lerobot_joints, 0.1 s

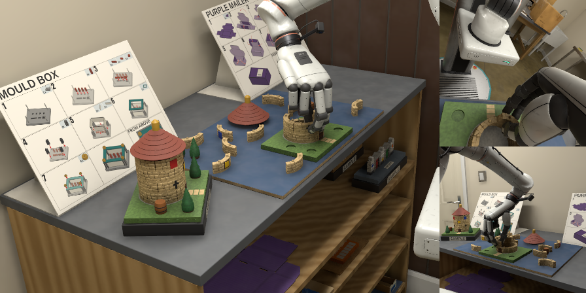R joints 15 23 94 -25 122 161, 480 -66 72, -1 3 -100, -75 66 3, 12, tips 21 48 177, 34 81 179, 9 82 178, -14 61 79, -31 59 72. Torso joints 430. Base. Camera 31 1316 708, 41 -80 -43, -90 -43 -6
{"j1.pos": 15.4, "j2.pos": 22.8, "j3.pos": 94.3, "j4.pos": -24.8, "j5.pos": 121.6, "j6.pos": 161.1, "grip.pos": 8, "thumb_x.pos": 20.9, "thumb_y.pos": 48.3, "thumb_z.pos": 176.7, "index_x.pos": 33.8, "index_y.pos": 80.7, "index_z.pos": 178.7, "middle_x.pos": 9.4, "middle_y.pos": 81.6, "middle_z.pos": 178.2, "ring_x.pos": -14.3, "ring_y.pos": 61.0, "ring_z.pos": 79.5, "little_x.pos": -31.2, "little_y.pos": 59.4, "little_z.pos": 72.2, "t1.pos": 429.6, "forward.pos": 0.0, "left.pos": 0.0, "turn_left.pos": 0.0}

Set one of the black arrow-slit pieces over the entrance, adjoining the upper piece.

{"j1.pos": 15.1, "j2.pos": 21.7, "j3.pos": 93.1, "j4.pos": -26.7, "j5.pos": 124.9, "j6.pos": 159.5, "grip.pos": 20, "thumb_x.pos": 20.9, "thumb_y.pos": 40.3, "thumb_z.pos": 176.7, "index_x.pos": 33.8, "index_y.pos": 91.2, "index_z.pos": 178.7, "middle_x.pos": 9.4, "middle_y.pos": 91.1, "middle_z.pos": 178.1, "ring_x.pos": -14.3, "ring_y.pos": 59.0, "ring_z.pos": 84.5, "little_x.pos": -30.7, "little_y.pos": 57.5, "little_z.pos": 76.2, "t1.pos": 429.8, "forward.pos": 0.0, "left.pos": 0.0, "turn_left.pos": 0.0}
